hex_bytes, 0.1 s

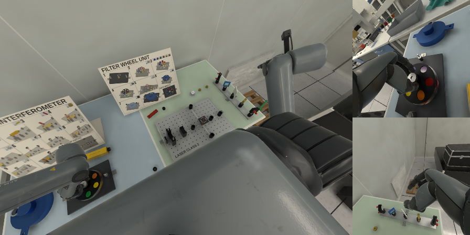R 414 353 481, -26 77 59, 92 1 39, 19, tips 17 22 123, 26 71 125, 6 44 75, -13 40 66. L -424 610 -1, 0 100 0, 45 0 89, 29, tips 17 -23 124, 26 -69 125, 6 -69 125, -14 -42 56. Base. Head -28 60. Camera 672, 0 87 49, 100 0 0

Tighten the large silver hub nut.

800800800800800800CC88008008008008008008008008008008008008077F9807804801597A248007E7800800800800800800800800800800800800800800800
